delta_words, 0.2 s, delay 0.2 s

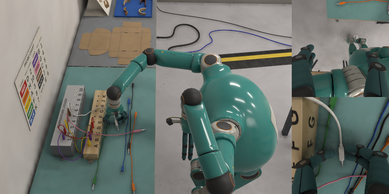R -159 1440 1325, -2 100 8, 96 0 28, 22, tips 0 -20 130, 12 19 130, -12 19 131. L 161 1099 913, 0 100 0, 4 0 100, 126, tips 0 75 145, 12 -74 147, -12 -74 147. Base. Camera 1449, 0 69 73, 100 0 0

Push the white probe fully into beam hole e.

R right 1 down 4 tipaway 0 open 1t500500500i500500500m500500499 L right 0 B500500500
